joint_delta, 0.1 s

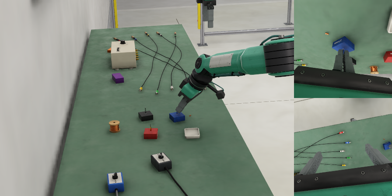R joints 119 62 -106 98 -75 97 -145, 567 -400 293, 0 0 -100, 0 100 0, 110. L joints 88 6 -108 74 -112 46 -133, 720 -106 46, 45 -30 -84, 56 83 0, 3. Torso joints 646. Camera 894 1534 735, -3 -93 -36, -100 5 -5

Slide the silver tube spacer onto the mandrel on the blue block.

L496499498497497497500497
